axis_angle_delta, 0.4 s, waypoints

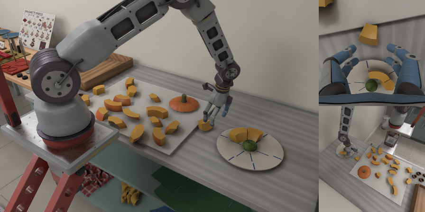R 731 -273 79, 6 14 -99, 99 -16 4, 71, tips 18 -44 147, 18 43 147, -18 44 147, -18 -43 146. Base. Camera -193 -627 751, 69 49 -54, 57 -82 -2

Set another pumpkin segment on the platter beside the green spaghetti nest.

position: -0.3 2.5 -0.6; rotation: 0.08 -0.14 -0.99 15.1; gripper: 7.2; thumb: 0.0 -0.1 0.0; index: 0.0 0.1 0.0; middle: 0.0 0.1 0.0; ring: 0.0 0.0 0.0
